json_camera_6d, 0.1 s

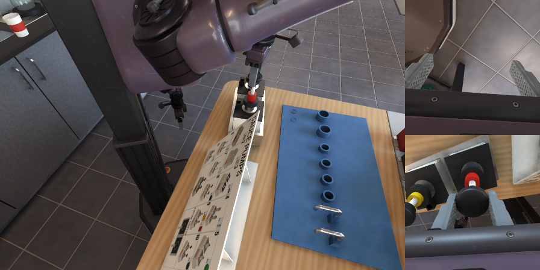R 164 -180 683, 3 62 78, -44 71 -55, 42. L -130 -84 1266, 3 62 78, -19 -77 62, 110. Base. Camera 1478, -3 -62 -78
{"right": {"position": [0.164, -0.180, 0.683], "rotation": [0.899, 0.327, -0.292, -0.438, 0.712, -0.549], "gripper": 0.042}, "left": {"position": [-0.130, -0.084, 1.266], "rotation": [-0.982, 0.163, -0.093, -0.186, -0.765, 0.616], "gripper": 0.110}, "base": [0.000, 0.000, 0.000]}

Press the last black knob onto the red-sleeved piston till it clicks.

{"right": {"position": [0.164, -0.178, 0.684], "rotation": [0.899, 0.326, -0.292, -0.437, 0.713, -0.548], "gripper": 0.033}, "left": {"position": [-0.130, -0.084, 1.267], "rotation": [-0.982, 0.163, -0.093, -0.185, -0.766, 0.616], "gripper": 0.110}, "base": [0.000, 0.000, 0.000]}
